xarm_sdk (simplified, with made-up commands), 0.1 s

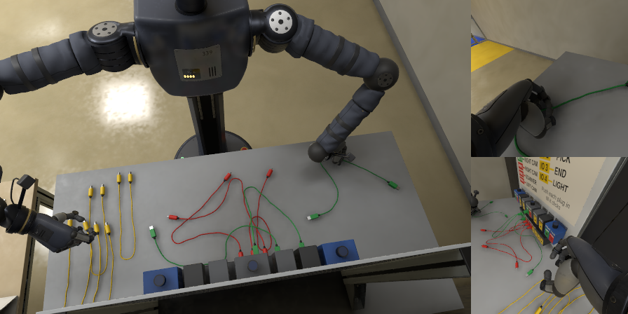R 491 -352 294, -29 37 -88, 78 62 0, 14, tips 17 26 106, 18 68 107, 6 43 74, -10 40 66, -22 40 59. L 293 513 0, 28 38 -88, 81 -58 1, 0, tips 17 -38 107, 20 -49 107, 6 -45 63, -10 -43 56, -22 -41 51. Base. Camera 709 10 1108, -40 7 -91, 15 99 1
right.set_servo_cartesian([490.7, -351.7, 294.0, -180.0, -27.9, 128.5])
right.set_gripper_position(128)
right.move_thumb(17.0, 26.1, 106.4)
right.move_index(17.6, 67.7, 107.5)
right.move_middle(5.8, 43.3, 74.1)
right.move_ring(-9.9, 40.1, 66.0)
right.move_little(-21.6, 39.5, 59.3)
left.set_servo_cartesian([293.2, 512.8, -0.1, 179.7, -28.2, 54.6])
left.set_gripper_position(0)
left.move_thumb(17.2, -38.1, 106.6)
left.move_index(20.2, -49.1, 106.9)
left.move_middle(6.5, -44.5, 62.9)
left.move_ring(-10.1, -43.4, 55.9)
left.move_little(-21.7, -41.5, 51.2)
base.move(0.0, 0.0, 0.0)

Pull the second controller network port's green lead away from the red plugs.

right.set_servo_cartesian([490.6, -351.6, 294.0, -180.0, -27.9, 128.5])
right.set_gripper_position(131)
right.move_thumb(17.0, 25.9, 106.2)
right.move_index(17.0, 68.3, 107.1)
right.move_middle(5.7, 43.4, 74.3)
right.move_ring(-9.9, 40.4, 66.0)
right.move_little(-21.4, 39.5, 59.0)
left.set_servo_cartesian([291.2, 506.5, -0.2, 179.7, -28.1, 55.3])
left.move_thumb(18.2, -42.1, 103.6)
left.move_index(20.2, -48.1, 104.9)
left.move_middle(6.5, -44.5, 64.9)
left.move_ring(-10.1, -42.4, 57.9)
left.move_little(-21.7, -41.5, 52.2)
base.move(-0.2, 0.0, 0.0)
